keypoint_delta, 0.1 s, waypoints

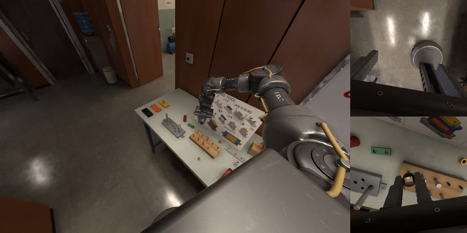R 187 620 548, 0 100 1, 95 0 -30, 22. L -574 282 86, 0 100 0, 88 0 47, 110. Base. Head -28 46. Camera 752, 0 72 70, 100 0 0

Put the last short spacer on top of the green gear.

R484501473508499477491499522 L500500500 B500500500 E503501
